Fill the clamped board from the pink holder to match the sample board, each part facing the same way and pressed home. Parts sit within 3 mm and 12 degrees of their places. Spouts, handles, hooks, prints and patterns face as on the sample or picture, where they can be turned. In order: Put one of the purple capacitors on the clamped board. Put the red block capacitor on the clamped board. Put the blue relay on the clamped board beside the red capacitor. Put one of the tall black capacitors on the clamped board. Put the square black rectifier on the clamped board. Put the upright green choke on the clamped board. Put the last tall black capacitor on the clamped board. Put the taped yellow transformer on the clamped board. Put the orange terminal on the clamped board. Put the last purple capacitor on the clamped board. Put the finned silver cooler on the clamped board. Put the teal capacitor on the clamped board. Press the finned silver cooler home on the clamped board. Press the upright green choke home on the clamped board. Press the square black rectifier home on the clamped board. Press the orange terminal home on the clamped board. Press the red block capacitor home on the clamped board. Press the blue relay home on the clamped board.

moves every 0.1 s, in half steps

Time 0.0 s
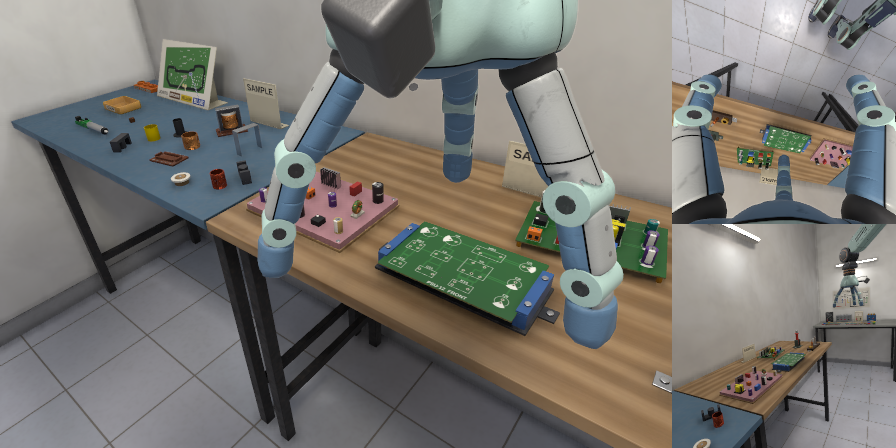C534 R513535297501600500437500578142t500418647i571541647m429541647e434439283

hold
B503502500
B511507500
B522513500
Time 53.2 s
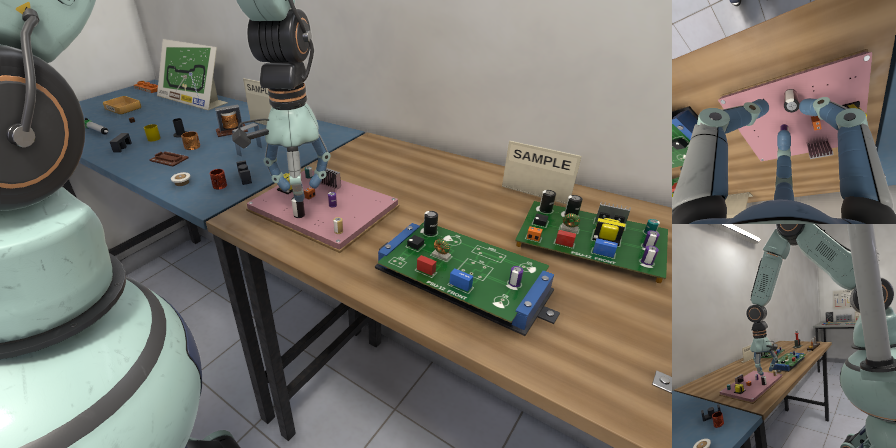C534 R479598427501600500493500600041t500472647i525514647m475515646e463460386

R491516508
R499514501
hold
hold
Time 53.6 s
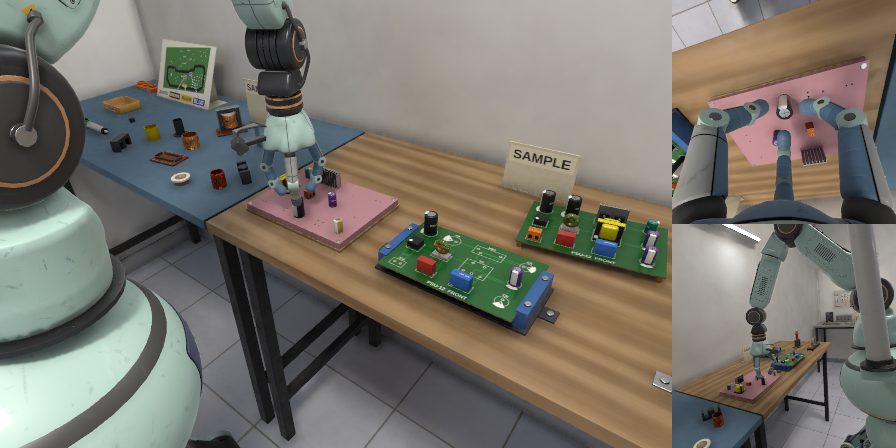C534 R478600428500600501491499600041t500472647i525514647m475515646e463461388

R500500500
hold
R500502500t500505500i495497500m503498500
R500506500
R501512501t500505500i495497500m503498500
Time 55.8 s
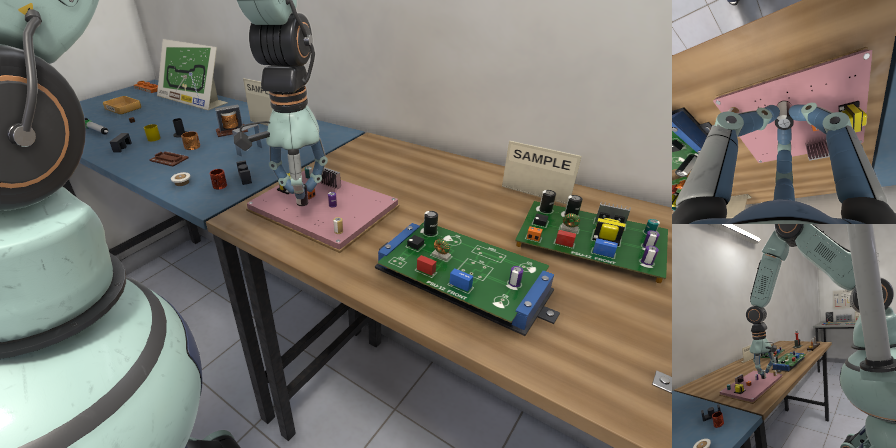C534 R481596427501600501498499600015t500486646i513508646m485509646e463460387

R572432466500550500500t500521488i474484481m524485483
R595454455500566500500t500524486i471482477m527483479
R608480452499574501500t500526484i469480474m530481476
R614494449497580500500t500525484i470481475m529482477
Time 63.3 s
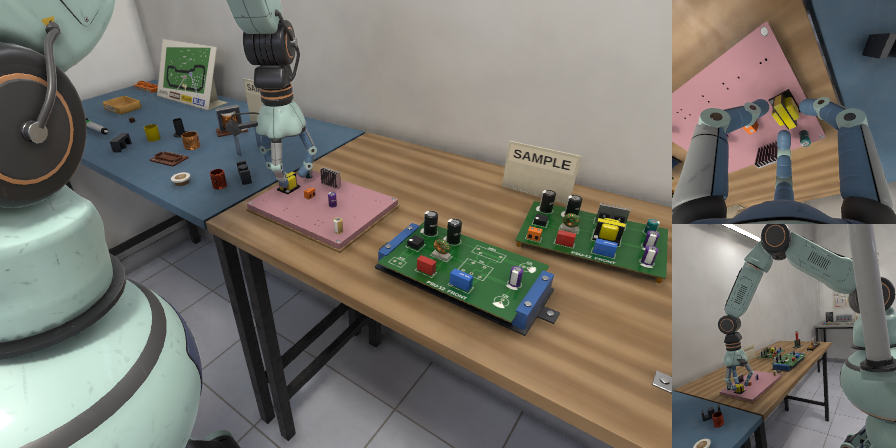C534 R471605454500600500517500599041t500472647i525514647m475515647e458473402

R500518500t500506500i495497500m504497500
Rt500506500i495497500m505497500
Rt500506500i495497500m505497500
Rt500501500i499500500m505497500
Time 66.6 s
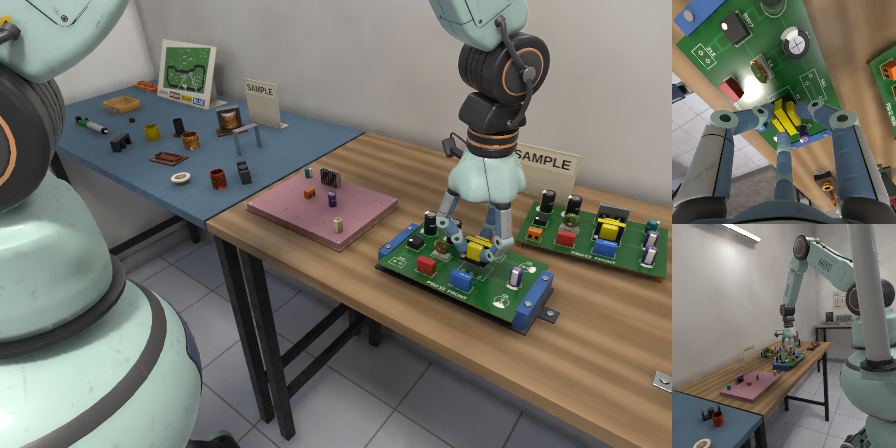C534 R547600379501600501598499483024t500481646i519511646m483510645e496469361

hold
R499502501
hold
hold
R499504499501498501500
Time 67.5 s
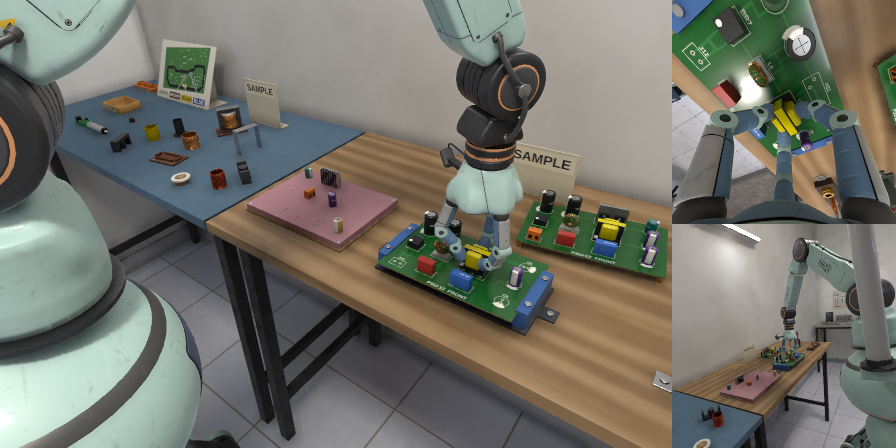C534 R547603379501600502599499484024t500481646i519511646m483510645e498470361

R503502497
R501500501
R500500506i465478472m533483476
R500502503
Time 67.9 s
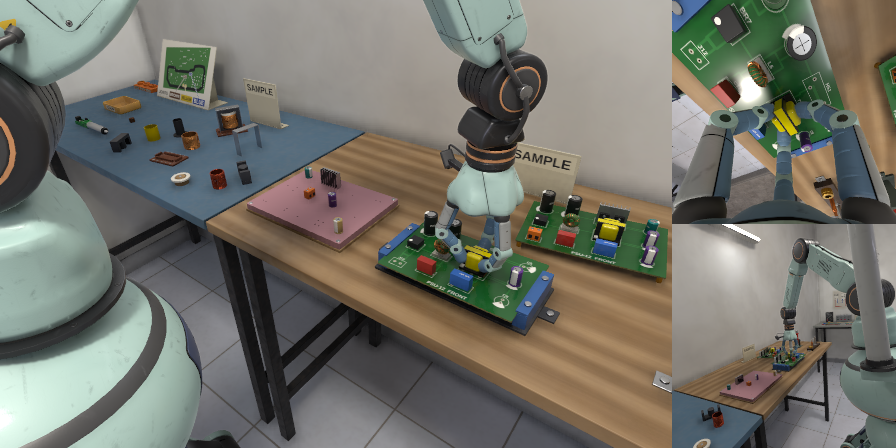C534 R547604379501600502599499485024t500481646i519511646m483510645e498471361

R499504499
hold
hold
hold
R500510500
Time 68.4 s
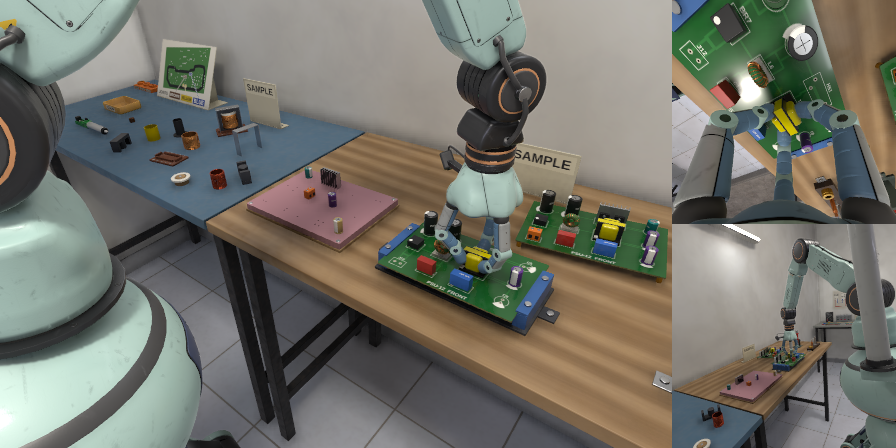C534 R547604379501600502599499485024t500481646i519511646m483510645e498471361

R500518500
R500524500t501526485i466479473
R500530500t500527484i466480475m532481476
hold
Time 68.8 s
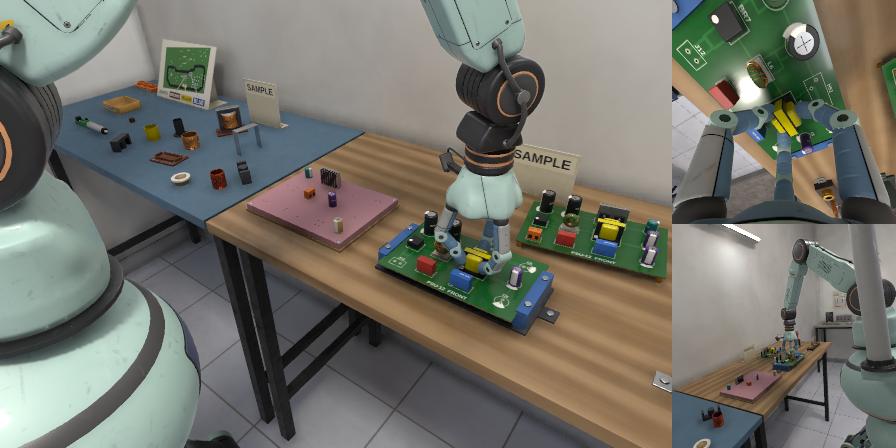C534 R547605379502600502599499485023t500482645i519511645m483510645e499471361

hold
R500516500t500521489i473484483m525485484
R500504500t500507497i490494496m510494496
R500502500t500499500i501500500m499500500
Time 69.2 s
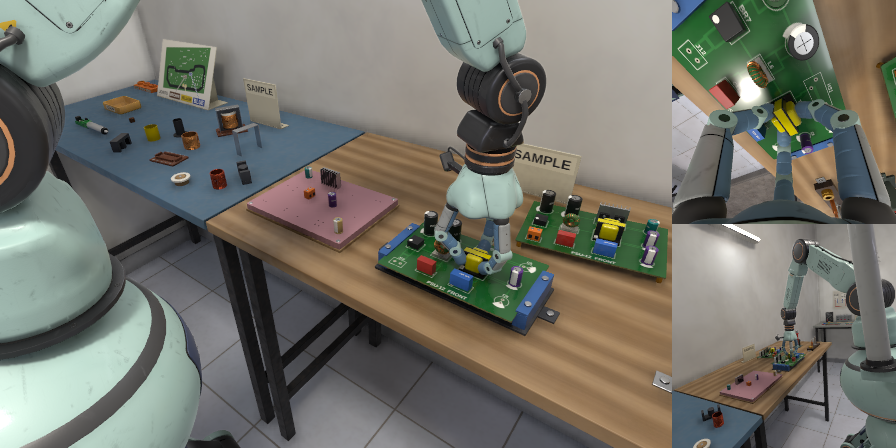C534 R547605379501600502599499485025t500480646i520511646m482510645e498471361

R500500500t500497500i502501500m498501500
R499490501t500496500i503502500m497502500
R499476501t500492500i506504500m493504500
R495462507500498500500t500491501m492504501
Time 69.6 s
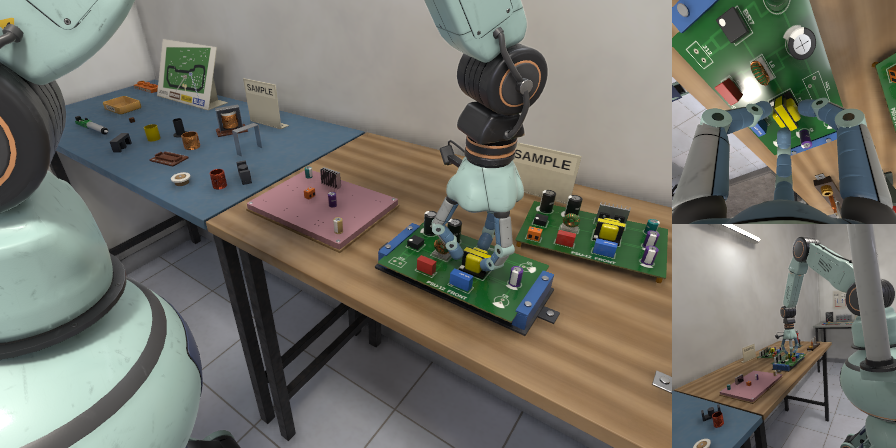C534 R546601379501600502599499485038t500474646i525514646m477513645e497469361

R487456515500494500500t500494501i503502500m495503501
R466470534500484500500t500498501m498501501
R446490556500474500500
R426500574500466500500
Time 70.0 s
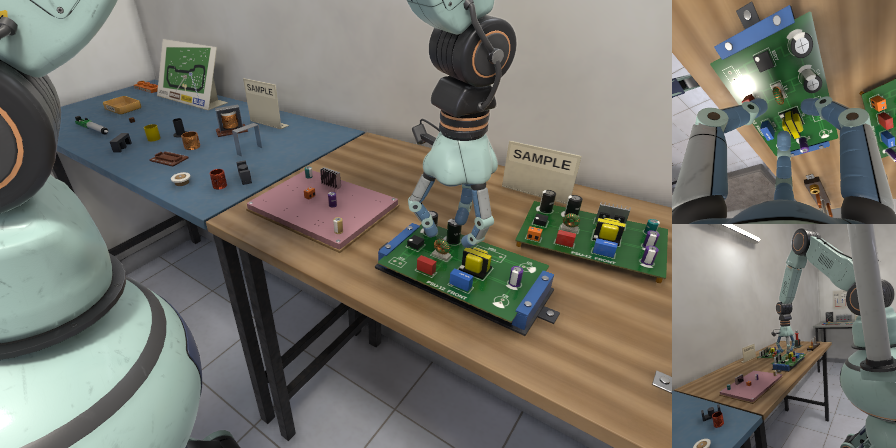C534 R538596388501600502600499499044t500470647i526515646m474515647e491464363

R416500586500462500500
R412498590500460500500
R410500591499460501500
R410502589499458501500
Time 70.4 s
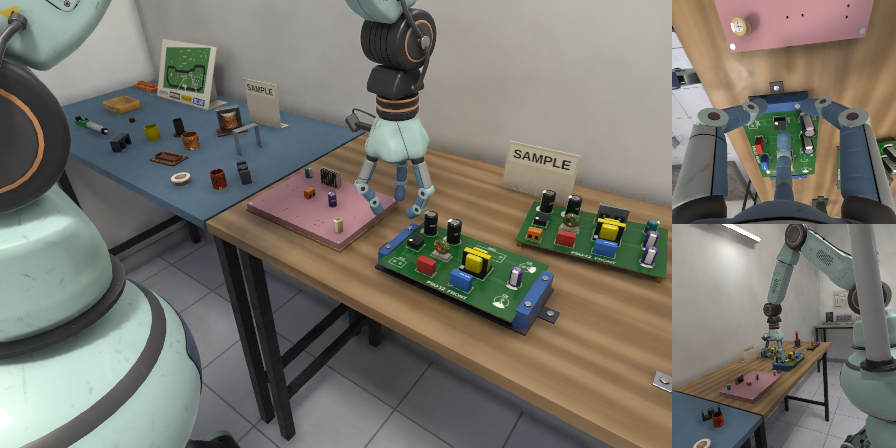C534 R521596405501600502597499525044t500470647i526515646m474515647e482462373

R412500590500458500500
R413500589500460500500
R412500590500460500500
R413500589501460501500
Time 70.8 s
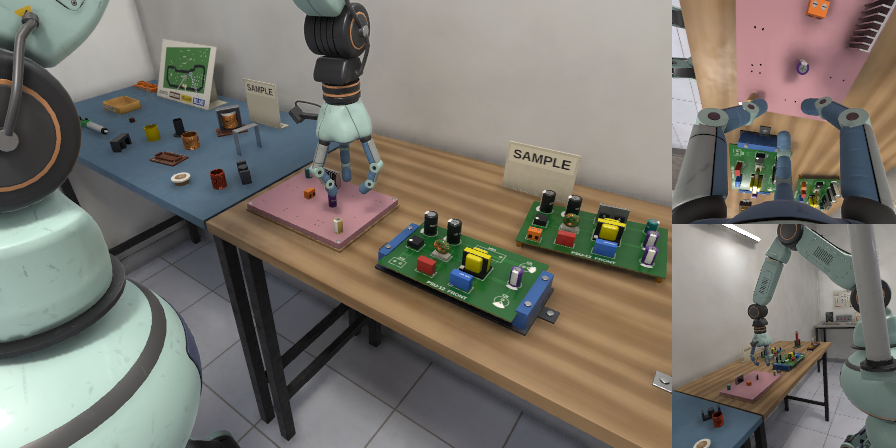C534 R499596427501600501582498557044t500470647i526515646m474515647e472462383

R415502587500460503500
R421506579500464503500
R435514566501470501500
R459528541500480500500
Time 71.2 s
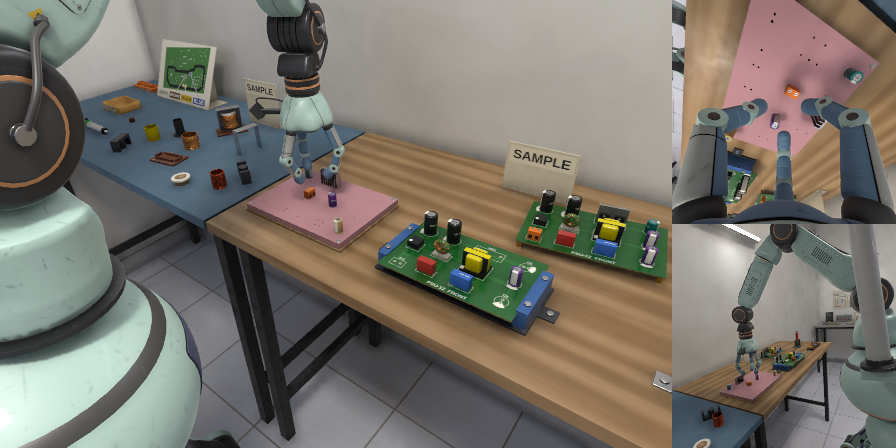C534 R484597441500600500567499574044t500470647i526515646m474515647e464466392

R478538523500490500500
R491536508
R499524501
R501512499
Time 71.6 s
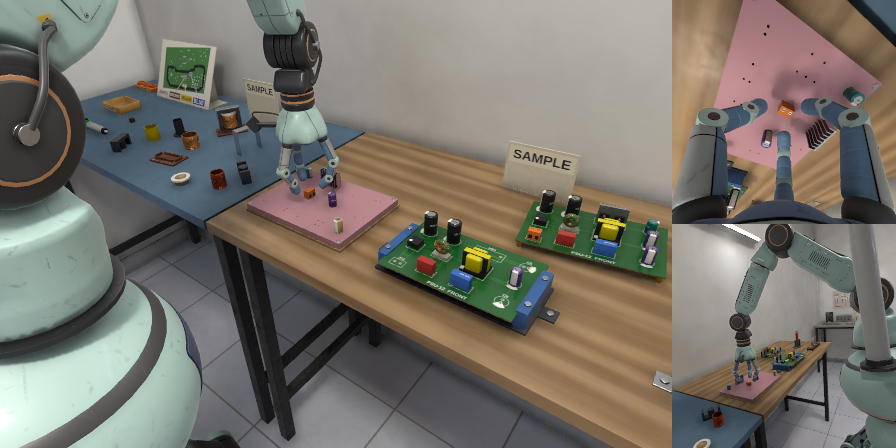C534 R481605444500600500564500577044t500470647i526515646m474515647e464471397

R500504500
hold
R500500500
Rt500506500i497498501m504498500
hold
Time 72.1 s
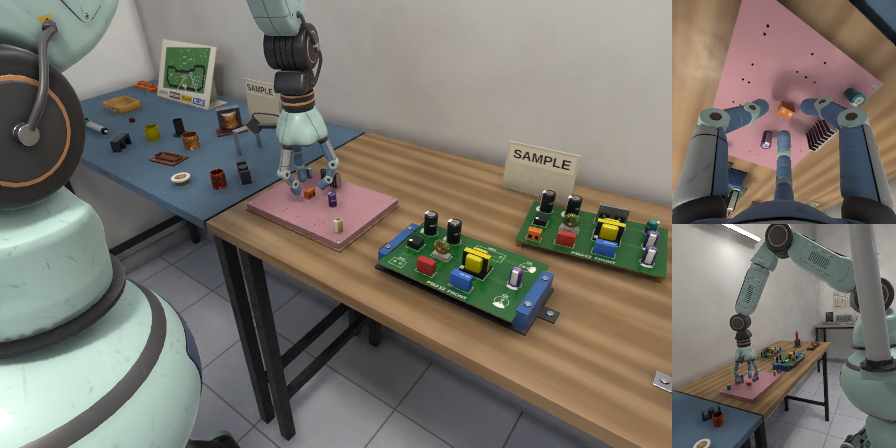C534 R481605444500600500564499577040t500473647i525515647m475514647e464471397

R500504500t500506500i496498500m504497500
R500508500t500506500i495497500m504497500
R501510501t500506500i495497500m504497500
R501512501t500506500i495497500m505498500
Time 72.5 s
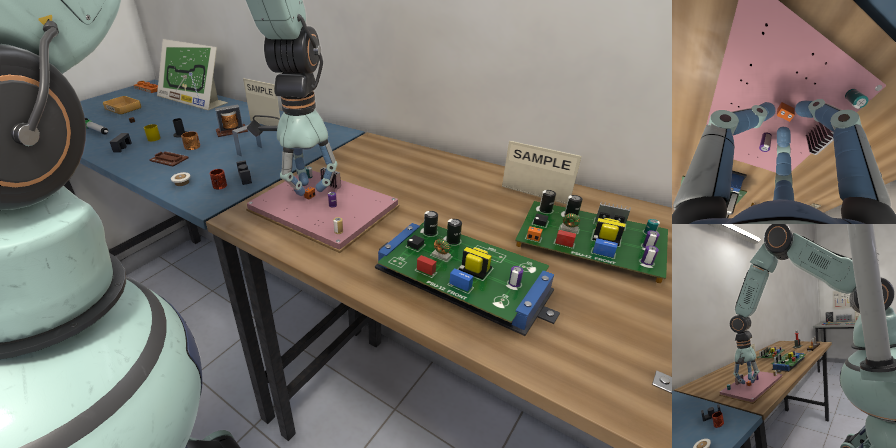C534 R481606445500600500564499577027t500481647i520512647m480511647e465472398

R500514500t500506500i495497500m505498500
R500512500t500506500i495497500m505498500
R500508500t500506500i495497500m505497500
R500504500t500506500i495497500m505497500
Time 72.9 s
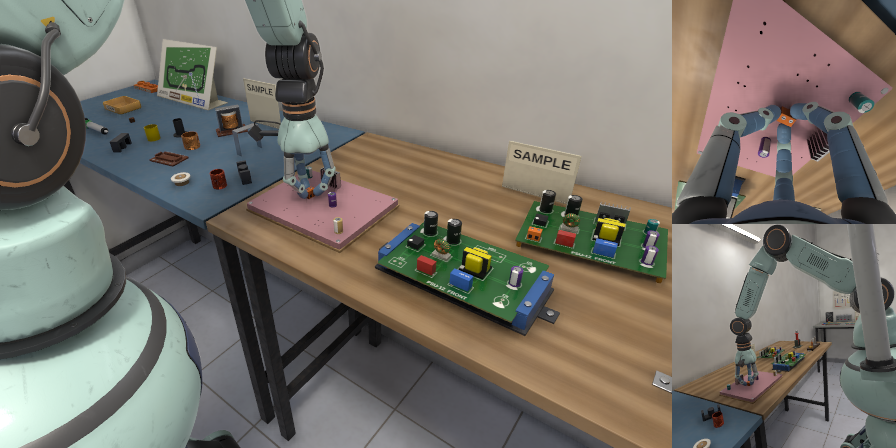C534 R481609444500600500564500577014t500487647i514508647m486508647e465473399

R500502500t500500499i495497500m505497500
Rt500502499i498499499m501499499
Rt500510495i490494494m510494494
Rt500518491i482490488m518490488
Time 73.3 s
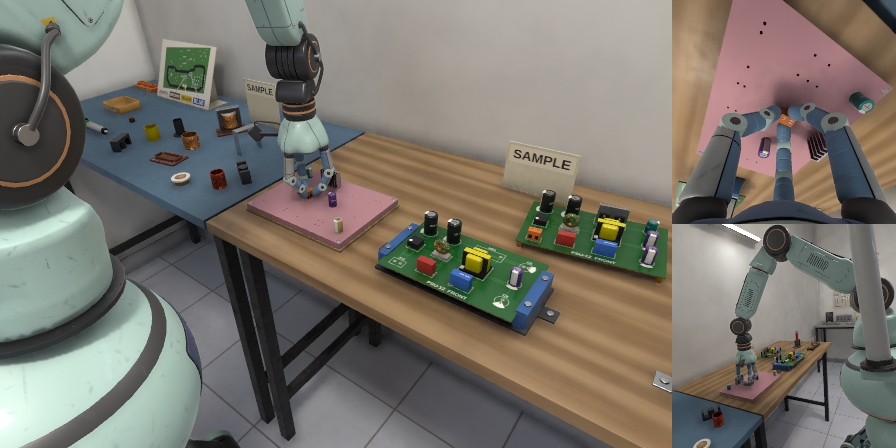C534 R481609444500600500564500577010t500489647i512507647m488507646e465474399

Rt500521488i476487483m524487483
Rm523487484
Ri477487484
hold
hold
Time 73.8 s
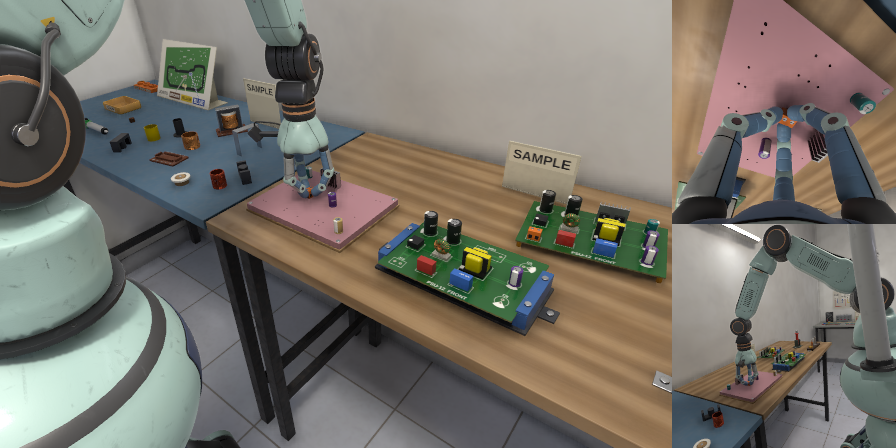C534 R481609444500600500564500577008t500490646i511507646m488507646e465474399

R501488501
R504474496501502499500
R513460482501514499500
R524456461500530500500
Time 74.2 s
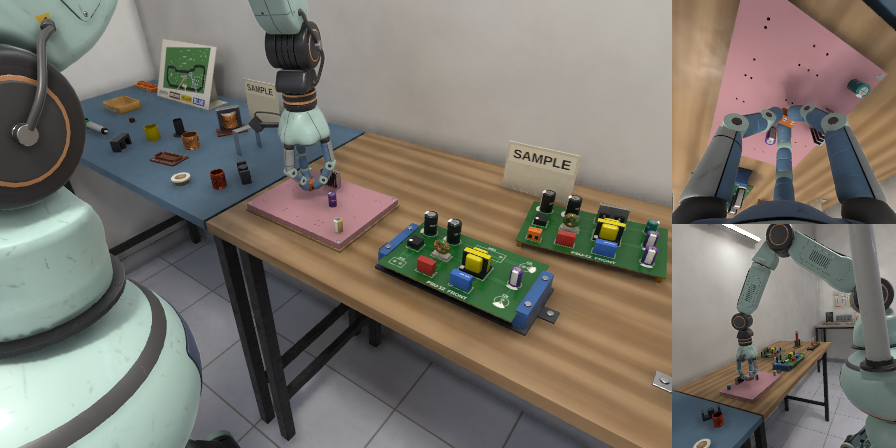C534 R483603442501600501569499572008t500491646i511507646m488507646e465470396

R541468435500550500500
R554488414500566500500
R562498402500576500500
R565500399499578501500
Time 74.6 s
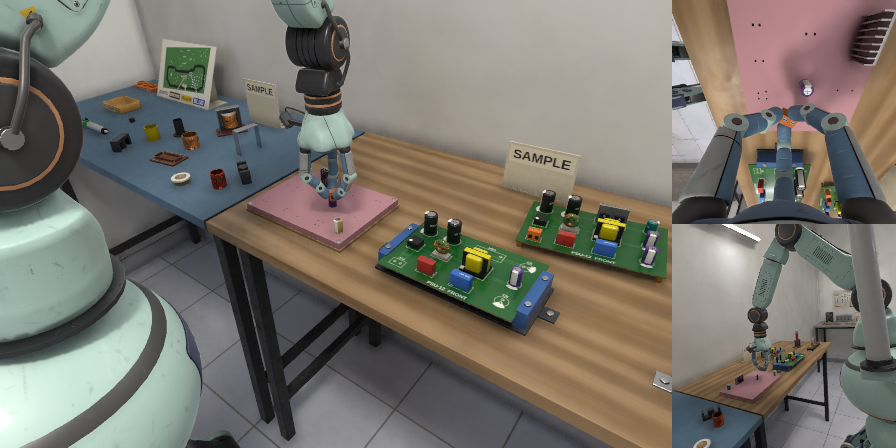C534 R495600423501600501595499530008t500491646i511507646m488507646e470463386

R565500399499580501500
R565500399499580499500
R563500398499578499500
R562500402499576499500
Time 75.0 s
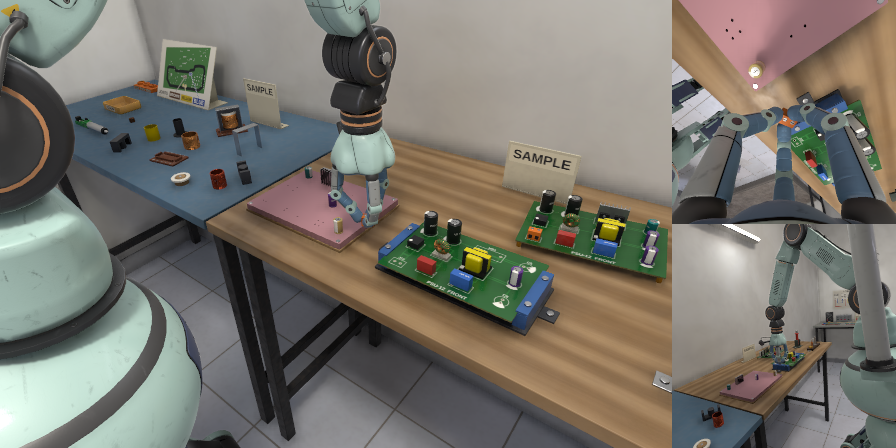C534 R509600401501600501596500471008t500491646i511507646m488507646e478460375

R556500410499570499500
R548502425499558499500
R532510452499538499500
R515516475499520499500
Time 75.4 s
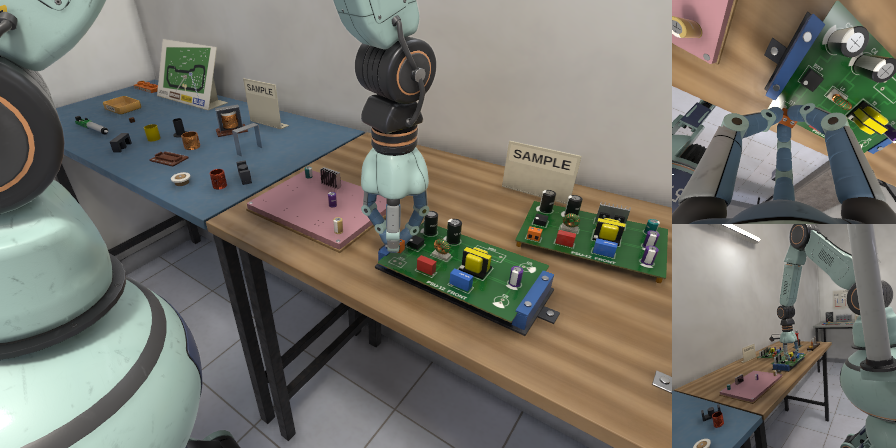C534 R518601387501600501578500438008t500491646i511507646m488507646e484460367

R506516492499508499500
R501512499
R500506500
hold
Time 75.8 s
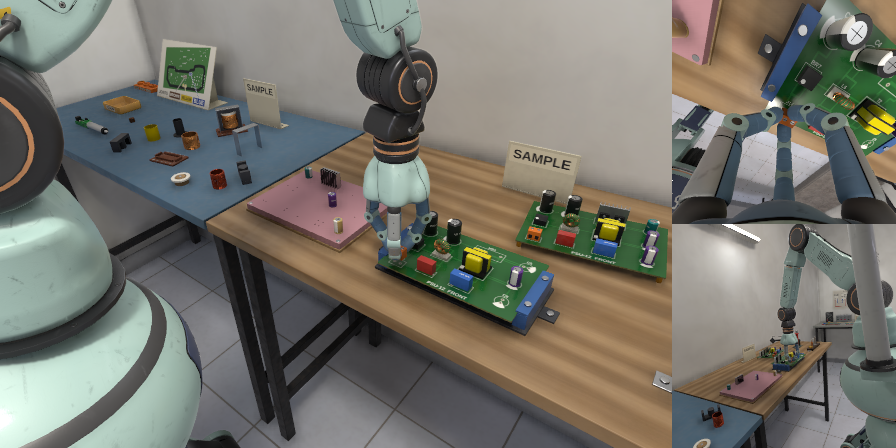C534 R519603386502600500577499436008t500491646i511507646m488507646e486462368

hold
R497506503499498499500
R496510504
R496510501499500499500
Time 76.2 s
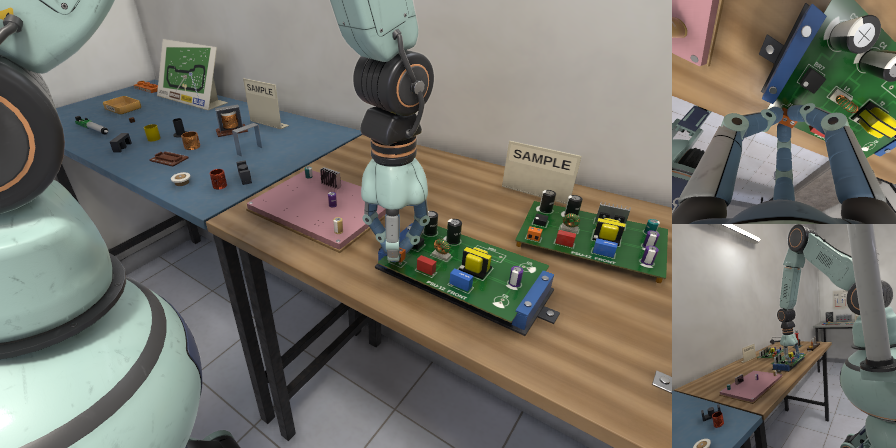C534 R518605387502600499577498436008t500491646i511507646m488507646e486463368

R499508499
R500504497t500518490m523487484
R502500496
R503500500
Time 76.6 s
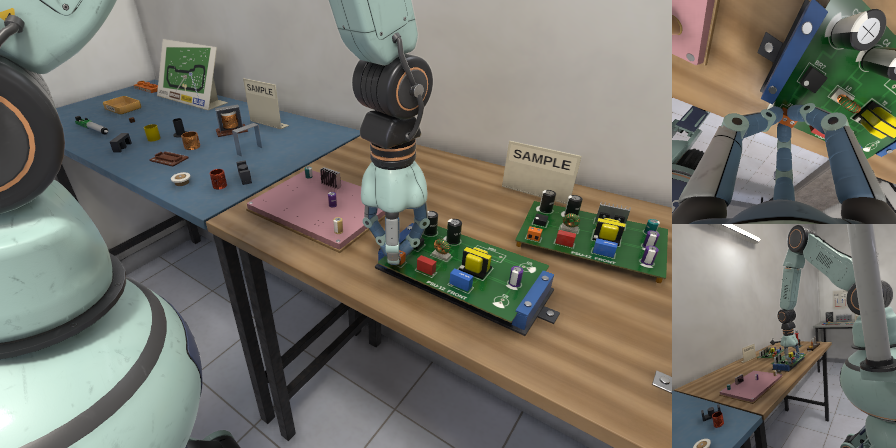C534 R518605386503600499577497436008t500490646i512507646m489507646e486463369

R501502504
hold
R500504500
hold
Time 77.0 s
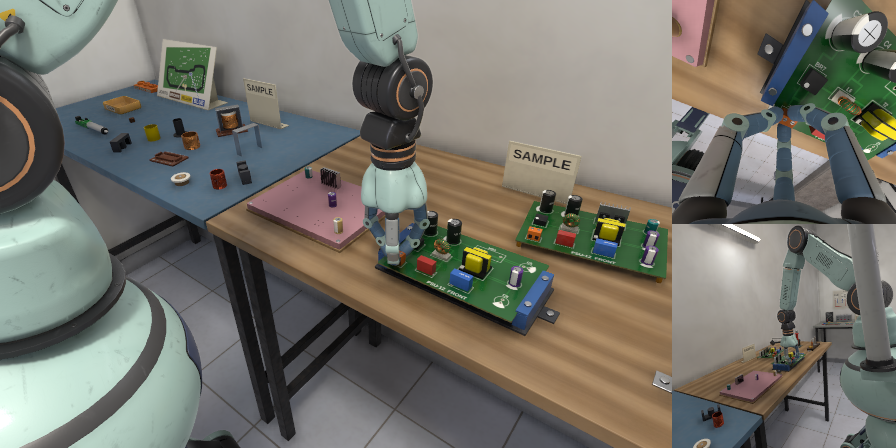C534 R518606387503600499577497436008t500491646i511507646m488507646e487464369

hold
R500504500t500513493i482489489m518490489
R500506500t500505498i494496497m506496497
Rt500499500i501501500m499500500
R500500500499500501500t500497500i503502500m498502500
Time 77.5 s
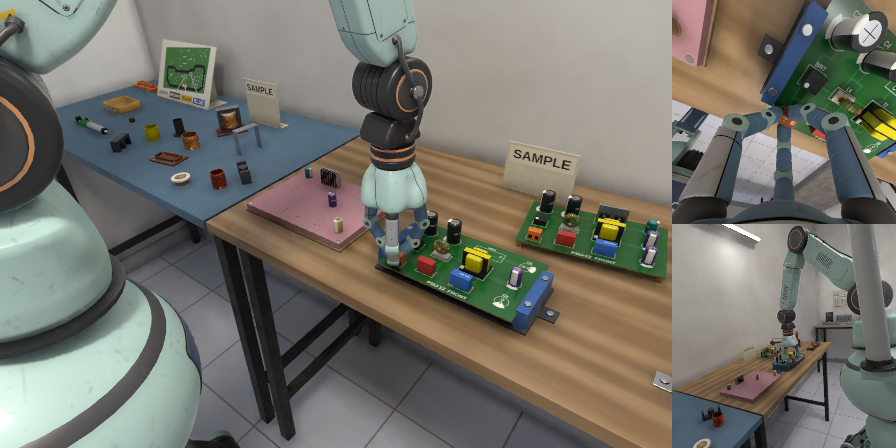C534 R518606387503600499577497436009t500490646i512507646m488507646e487464369

R500492500t500495500i504503500m496503500
R499482501t500485500i510506500m490506500
R495474507500498500500t500488500i508504500m491505500
R489474518500494500500i504502500m496502500
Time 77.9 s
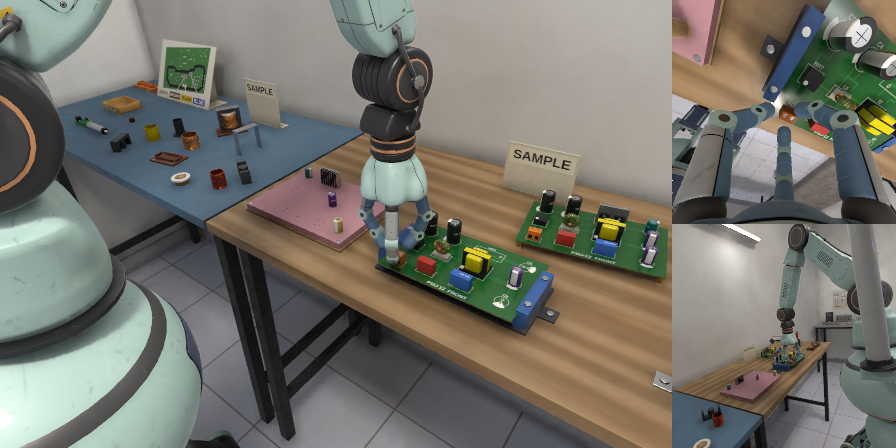C534 R518603387502600499577497436027t500479647i519511646m481511646e485461368

R477484546500486500500
R463494575501476501500
R451500600500470503500
R443500615500466503500
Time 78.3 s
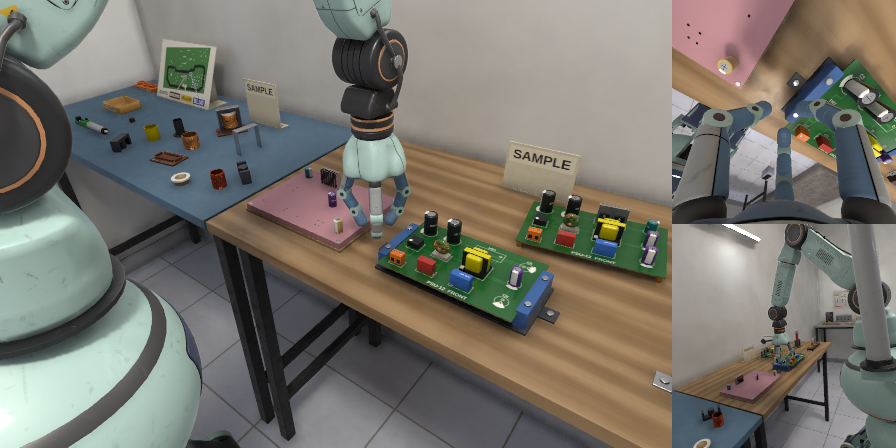C534 R510600402502600499586498450033t500475646i521512646m479512646e479461375

R439500619501462501500
R438500618503462503500
R446500607503468503500
R456502590503474503500
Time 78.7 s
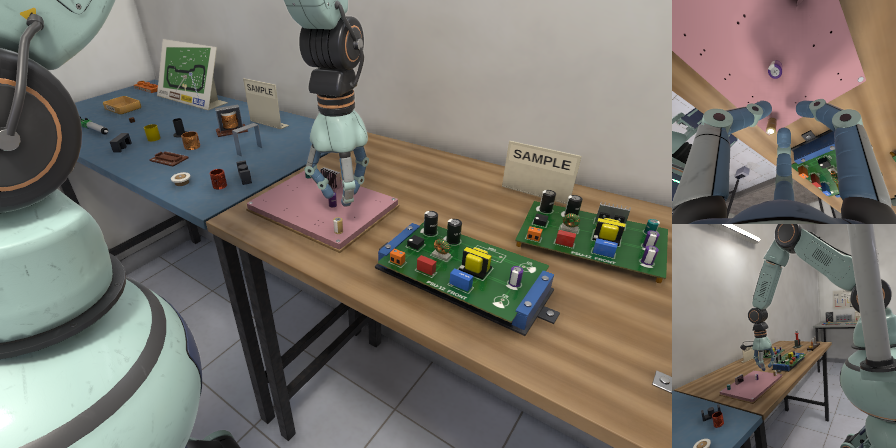C534 R497600427501600500597499474033t500475646i521512646m479512646e472465387

R470506558501482501500
R483510529501490501500
R495510510503496500500
R500508503
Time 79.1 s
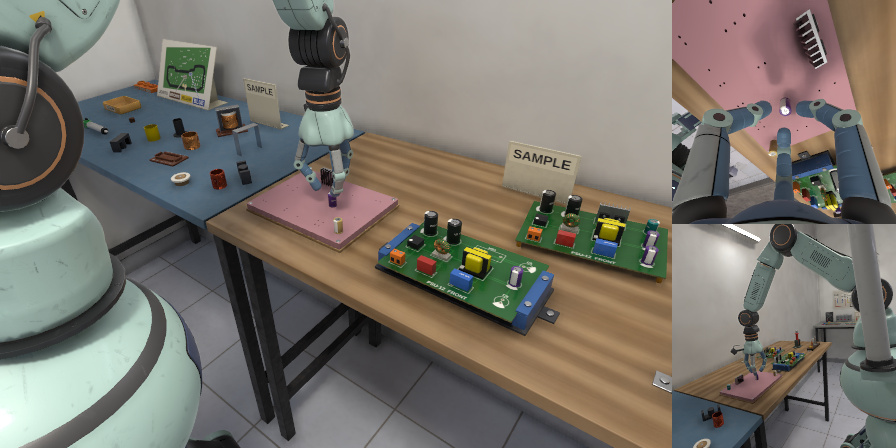C534 R493602435500600501599500483033t500475646i521512646m479512646e470468391

hold
hold
hold
R501506499t500505500i496498500m503498500
R503512500
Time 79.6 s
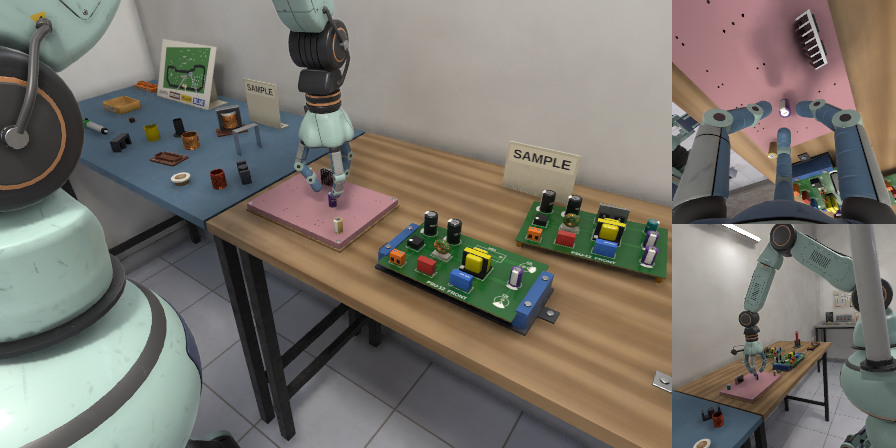C534 R493603436500600501599500483032t500475646i521512646m479512646e470468391

R503520500t500505500i496498500m503498500
R500520500t500505500i496498500m503498500
R500514500t500504500i496498500m503498500
Rt500505500i496497500m503498500
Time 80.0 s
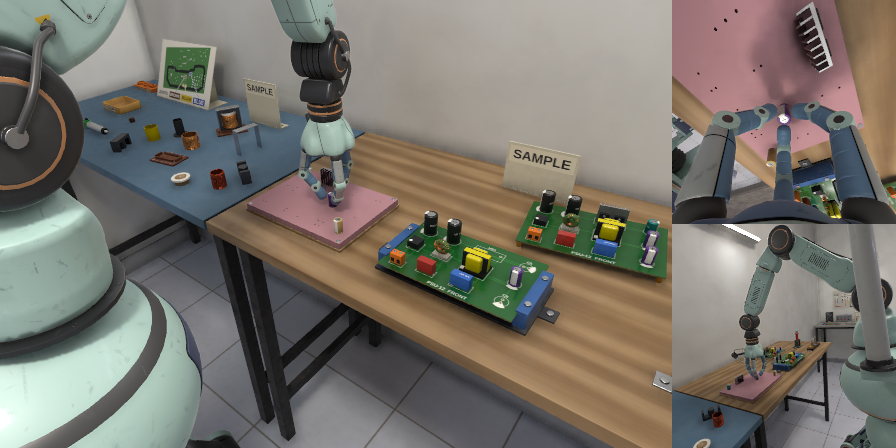C534 R493607435500600501599500483020t500483646i515509646m483510646e471471393

Rt500505500i496497500m504498500
Rt500505500i496497500
Rt500502500i496497500m504498500
Rt500505498i494496497m505497498
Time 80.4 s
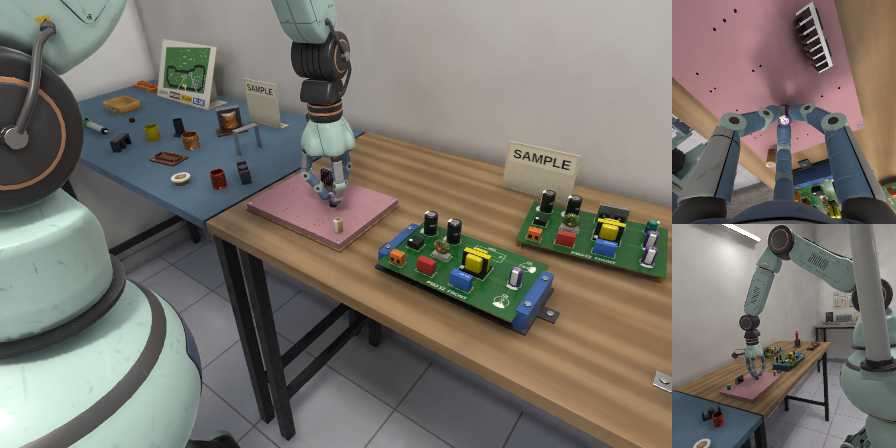C534 R493607435500600501599500483013t500487647i513507647m486508647e471471393

Rt500516491i480489487m519489488
Rt500525483i470483474m530483476
Rt500527481i467481470m533481472
Ri468481471
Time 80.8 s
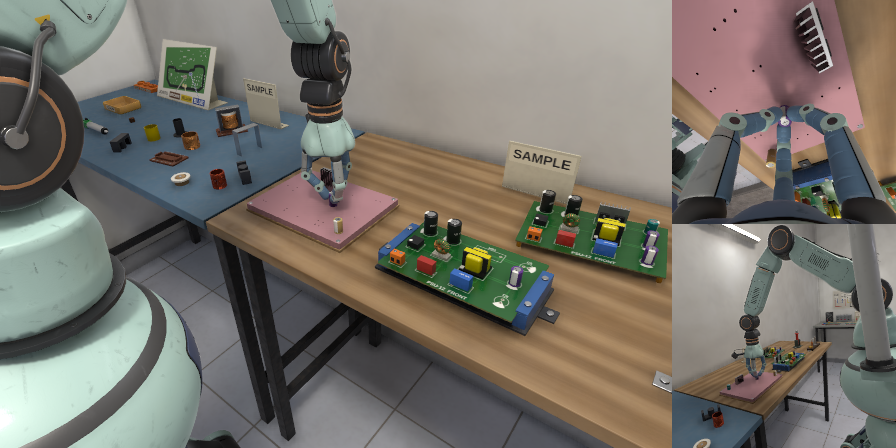C534 R493607435500600501599500483008t500490645i510506646m487507646e471471393

R500498500t500520487i473484479m527485480
R501488499t500517490i477486483m524487484
R503472494500496500500m524487483
R516452479500488500500
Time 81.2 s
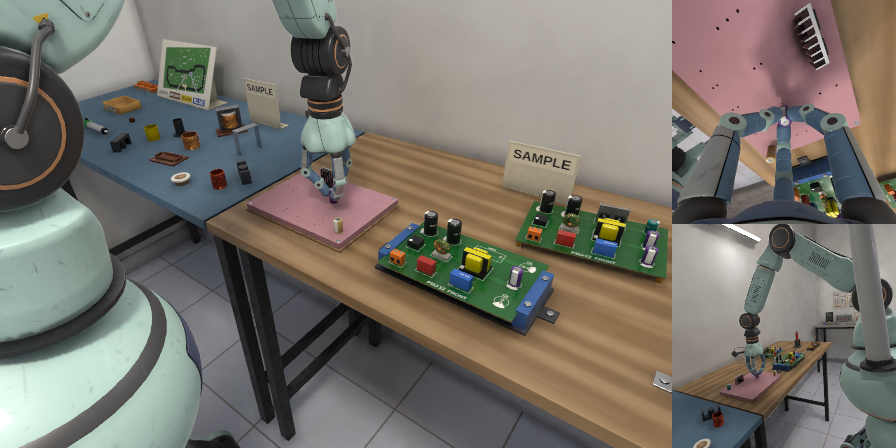C534 R494604435500600501599500484009t500489645i511506646m487507646e471469392

R531438460500476500500
R554452431500458500500
R570476408500444500500t500519488i475485480m526486481
R583492396500436500500t500522486i472483477m529484478
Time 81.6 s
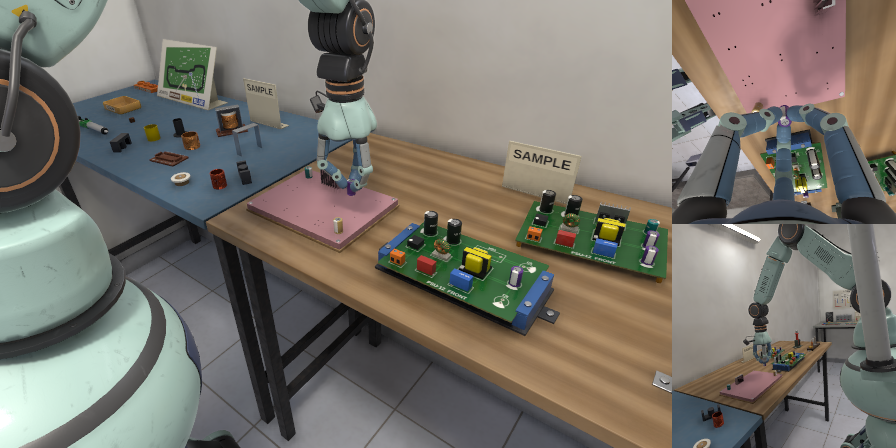C534 R505594421500600502599499513009t500489645i511506646m487507646e473461380

R583498393499434499500t500524484i469482474m531483475
R586500390499432499500t500525483i468481472m532482473
R583500393499434499500
R586502390499432499500
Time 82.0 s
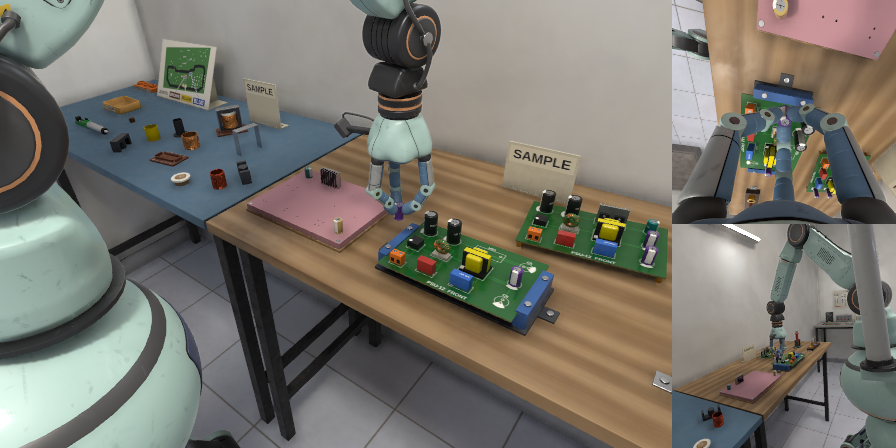C534 R521594401500600502585499553008t500489645i510506646m487507645e482460369

R586502393499432499500
R585502394499432499500
R582502394499434499500
R574504404499440499500
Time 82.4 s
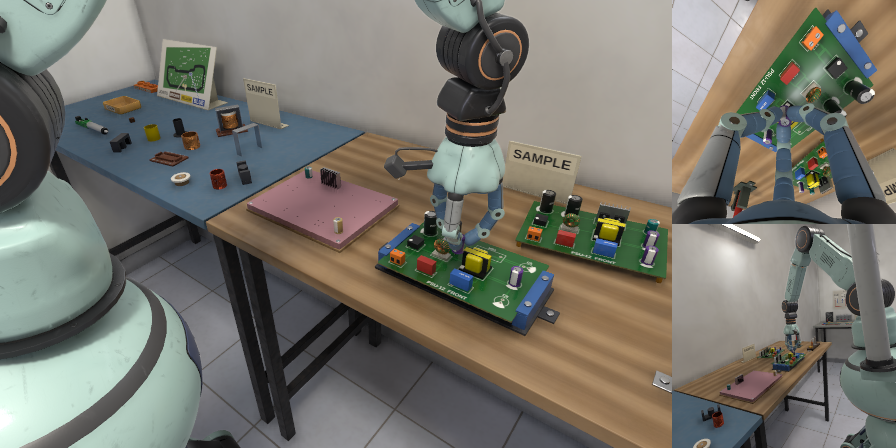C534 R539594377500600502549498587008t500489645i510506646m487507645e491462357

R564510419499448499500
R543520449499466499500
R522530474499484499500
R507530490499494499500t500523485i470482475m530484475
